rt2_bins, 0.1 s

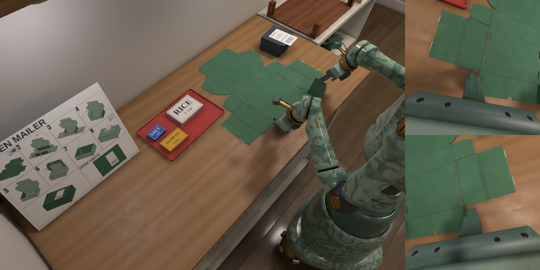R 421 -151 65, 47 13 -87, 2 -99 -14, 0. L 413 169 65, 48 -11 -87, 2 -99 13, 0. Base. Camera 99 878 989, 42 -41 -81, -71 -71 0

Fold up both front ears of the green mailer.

0 128 138 128 132 127 128 254 128 118 128 124 129 128 255 128 128 128
